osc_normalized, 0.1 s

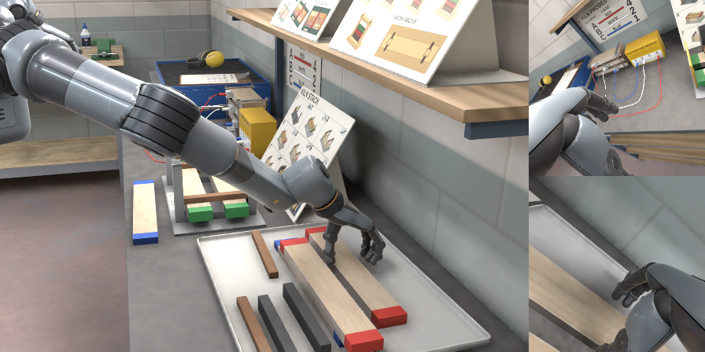R 558 -568 48, 0 0 -100, 86 -51 0, 63, tips 16 7 123, 27 86 125, 6 87 125, -16 86 121. L 481 397 337, 0 0 -100, -100 0 0, 96, tips 17 13 122, 29 -106 123, 6 -107 125, -18 -107 121. Camera -332 -1139 625, 69 63 -36, 67 -74 0

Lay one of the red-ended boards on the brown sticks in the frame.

[0.004, 0.001, -0.042, 0.000, 0.000, 0.000, -0.30, 0.000, 0.000, 0.000, 0.000, 0.000, 0.000, 0.000, 0.000, 0.000, 0.000, 0.000, 0.000, 0.000, 0.000, 0.000, 0.000, 0.000, 0.000, -1.00, 0.000, 0.000, 0.000, 0.000, 0.000, 0.000, 0.000, 0.000, 0.000, 0.000, 0.000, 0.000]
